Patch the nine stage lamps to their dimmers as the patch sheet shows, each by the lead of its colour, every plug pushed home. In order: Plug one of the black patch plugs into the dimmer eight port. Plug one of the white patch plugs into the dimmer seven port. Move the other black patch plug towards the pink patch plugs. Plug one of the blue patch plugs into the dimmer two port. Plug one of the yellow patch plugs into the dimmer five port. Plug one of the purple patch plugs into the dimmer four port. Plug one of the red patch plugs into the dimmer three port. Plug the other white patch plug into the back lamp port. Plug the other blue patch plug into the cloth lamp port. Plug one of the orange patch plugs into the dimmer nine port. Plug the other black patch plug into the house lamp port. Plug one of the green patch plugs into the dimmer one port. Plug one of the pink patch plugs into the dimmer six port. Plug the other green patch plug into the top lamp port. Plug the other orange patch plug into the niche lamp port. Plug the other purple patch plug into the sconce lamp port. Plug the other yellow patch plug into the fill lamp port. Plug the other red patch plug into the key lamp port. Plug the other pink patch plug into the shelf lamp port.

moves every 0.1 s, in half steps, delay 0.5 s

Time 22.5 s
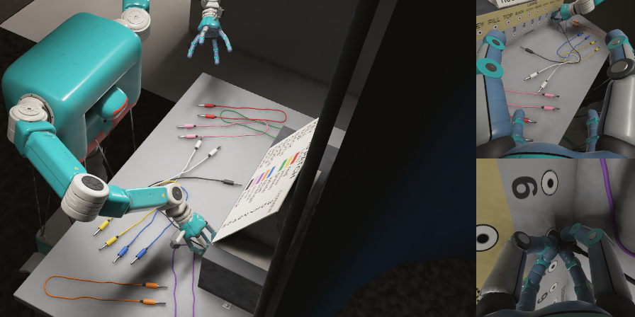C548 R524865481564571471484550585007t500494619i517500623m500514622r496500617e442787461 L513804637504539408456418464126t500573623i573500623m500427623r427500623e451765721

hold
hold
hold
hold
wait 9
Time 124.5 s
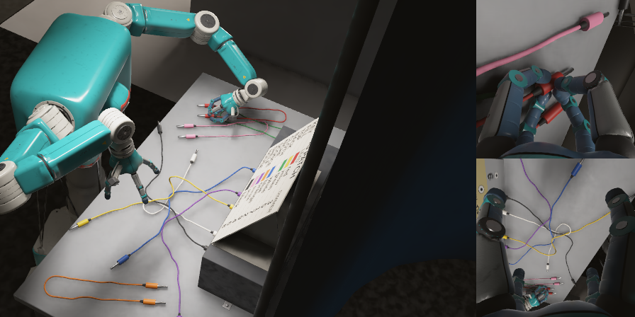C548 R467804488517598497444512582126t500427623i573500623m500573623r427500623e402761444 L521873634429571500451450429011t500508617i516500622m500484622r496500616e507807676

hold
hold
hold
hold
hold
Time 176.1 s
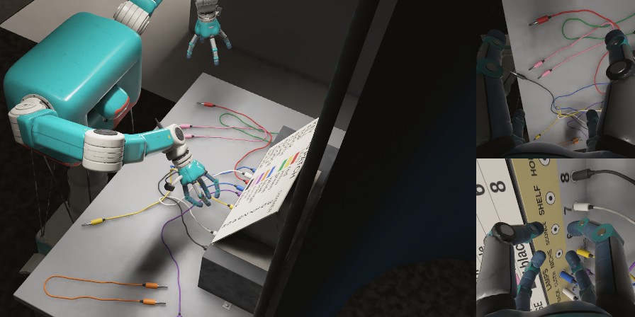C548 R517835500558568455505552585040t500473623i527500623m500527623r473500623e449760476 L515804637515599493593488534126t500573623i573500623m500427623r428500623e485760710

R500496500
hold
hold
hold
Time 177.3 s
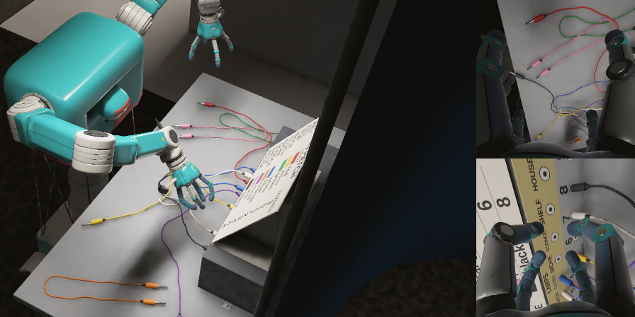C548 R509831494560570461496551586040t500473623i527500623m500527623r473500623e440757469 L515804638515599493593488534126t500573623i573500623m500427623r428500623e486760710

R427518422502476501500
R433526423500476500500
R438536423500476500500
R444546423501476498500e398542495
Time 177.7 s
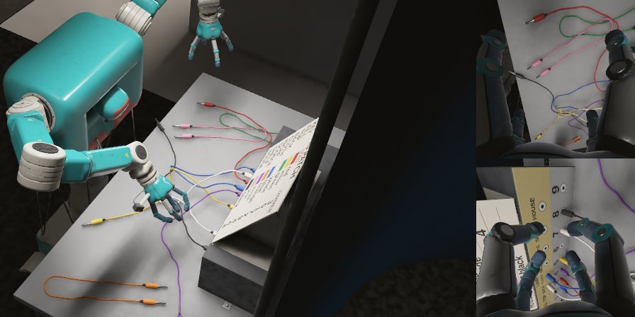C548 R492832479565572475478550584040t500473623i527500623m500527623r473500623e413756454 L515804638515599493593488534126t500573623i573500623m500427623r428500623e486760710

R450556428499476497500e426540499
R465566439499478497500
R479570454499484497500
R492564473499490497500
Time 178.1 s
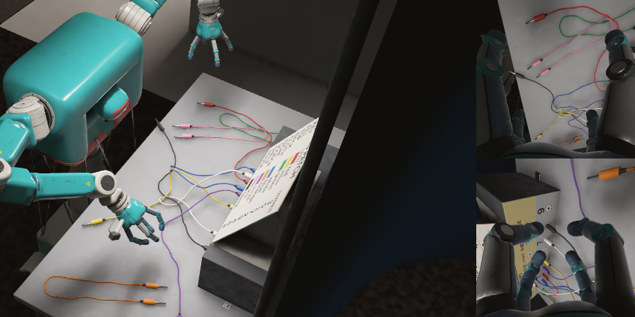C548 R479837465568572486464549580040t500473623i527500623m500527623r473500623e385764449 L515804638515599493593488534126t500573623i573500623m500427623r428500623e486760710

R501550487
R502526496500500500500
hold
hold
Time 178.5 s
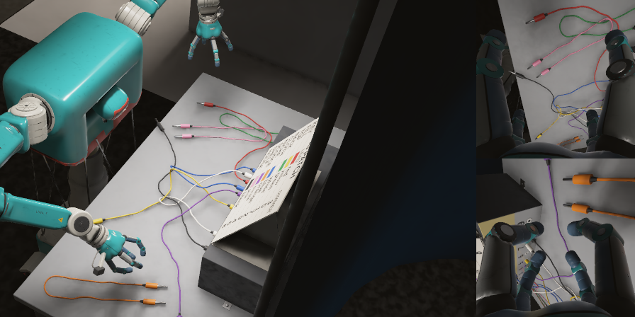C548 R471852453570571497454550573040t500473623i527500623m500527623r473500623e376771448 L515804638515599493593488534126t500573623i573500623m500427623r428500623e486760710

R527514507
R552534512
R554550512
R540552509 L500498500
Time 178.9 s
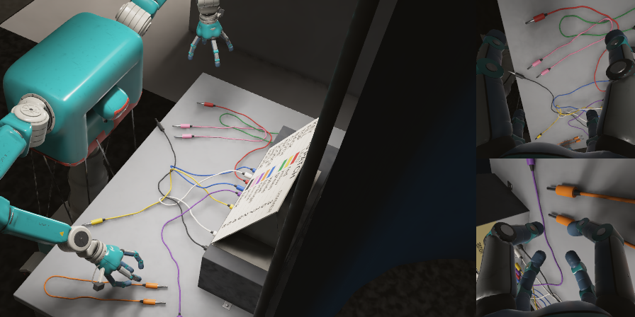C548 R471859451571571498452550572040t500473623i527500623m500527623r473500623e378774446 L515804638515599493593488534126t500573623i573500623m500427623r428500623e486760710

R522544505500502500500
R512532503
R506516501
hold
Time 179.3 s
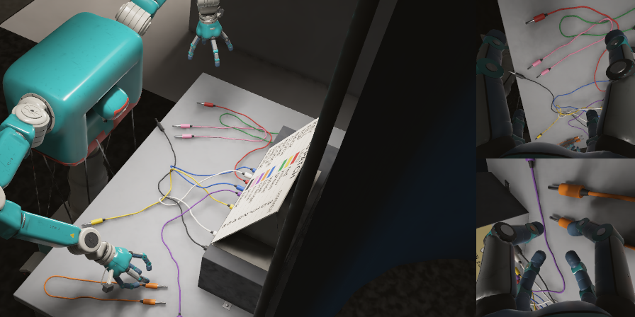C548 R480866452571571498452550572040t500473623i527500623m500527623r473500623e388781444 L515804638515599493593488534126t500573623i573500623m500427623r428500623e486760710

hold
R500500500500498500500t500504500i496500500m500496500r504500500
R501500498500496500500t500511500i488500500m500488500r512500500
R501500498500496500500t500511500r512500500
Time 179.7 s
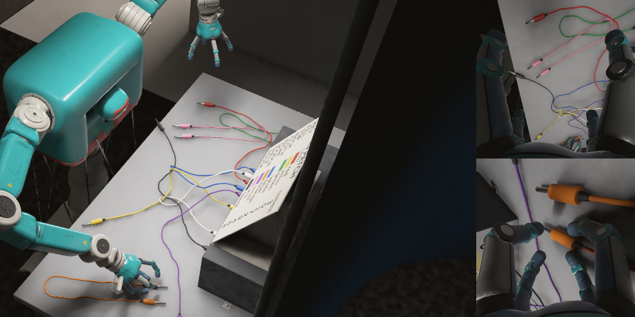C548 R483874453571571497453550573040t500473623i526500623m500526623r473500623e393788443 L515804638515599493593488534126t500573623i573500623m500427623r428500623e486760710

R500500500t500512500i489500500m500489500r512500500
R499498502t500502498i495500497m500495497r505500497
Rt500505496i487500492m500487492r511500493
Rt500509492i478500485m500478485r517500487
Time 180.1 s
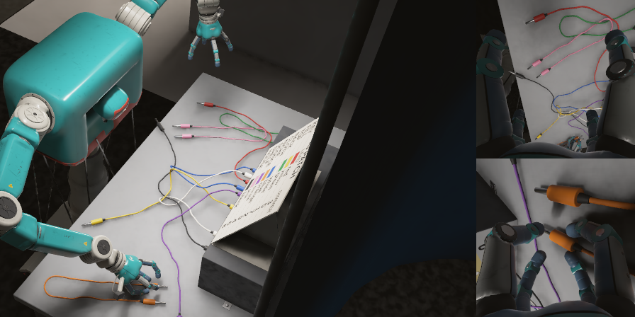C548 R483874453570571498451550572027t500480623i520500623m500520623r479500624e393788443 L515804638515599493593488534126t500573623i573500623m500427623r428500623e486760710

Rt500511493i477500485m500477485r516500488
Rt500507495r510500493
Rt500504498m500479487r508500495
hold
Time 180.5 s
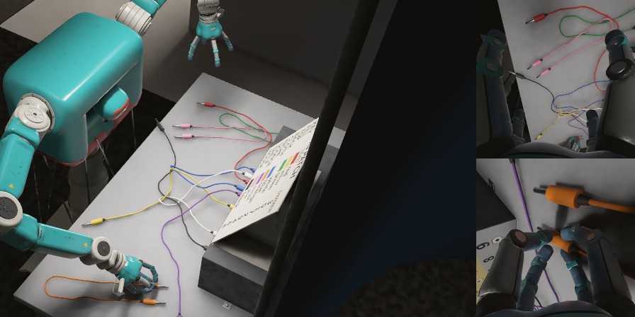C548 R483875453571571499451550571018t500486621i517500623m500518623r489500621e393788443 L515804638515599493593488534126t500573623i573500623m500427623r428500623e486760710

Rr507500496
hold
hold
hold
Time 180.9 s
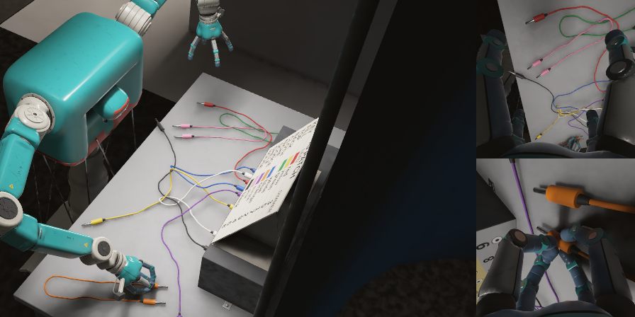C548 R483875453571571499451550571010t500492617i517500622m500515621r496500615e393788443 L515804638515599493593488534126t500573623i573500623m500427623r428500623e486760710

hold
hold
hold
hold
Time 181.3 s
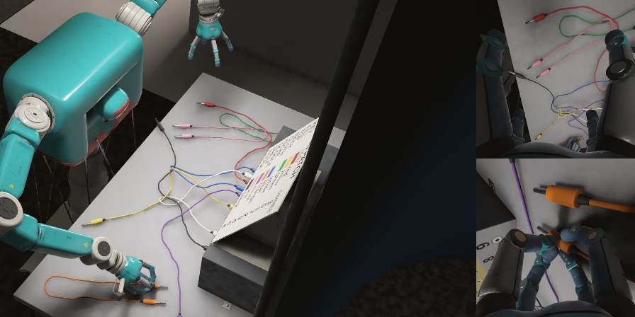C548 R483875453571571499451550571010t500492618i517500622m500515621r496500615e393788443 L515804638515599493593488534126t500573623i573500623m500427623r428500623e486760710

hold
R499472502
R500446509
R507426525501510498500
